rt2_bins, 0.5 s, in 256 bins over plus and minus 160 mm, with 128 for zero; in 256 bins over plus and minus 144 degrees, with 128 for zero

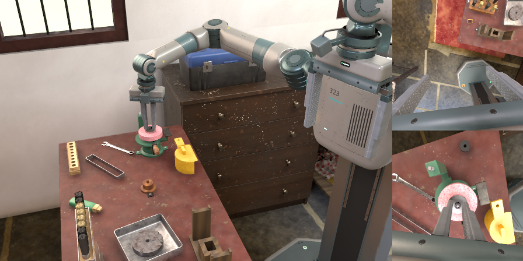R 413 -670 124, 0 0 -100, -70 72 0, 21. L 501 202 546, 0 0 -100, 0 -100 0, 128. Base. Camera 1123 571 972, -51 -68 -52, -79 61 -1

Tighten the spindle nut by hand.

0 129 128 129 128 128 181 213 128 128 128 128 128 128 0 128 128 128
